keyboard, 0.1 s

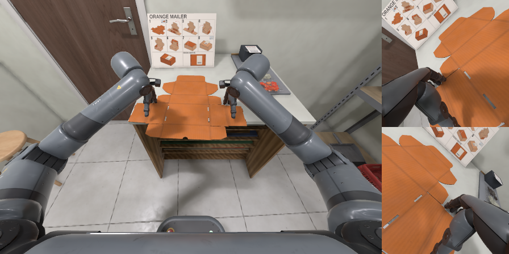R 179 402 451, 4 98 -19, 0 19 98, 96, tips 17 -14 121, 29 105 124, 6 107 124, -18 108 121. L -187 402 461, -6 98 -19, -1 -19 -98, 96, tips 17 14 121, 29 -106 123, 6 -108 124, -18 -108 120. Base. Head 0 50. Camera 1229, 0 76 64, 100 0 0

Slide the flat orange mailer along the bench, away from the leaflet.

R> d1 L> x1
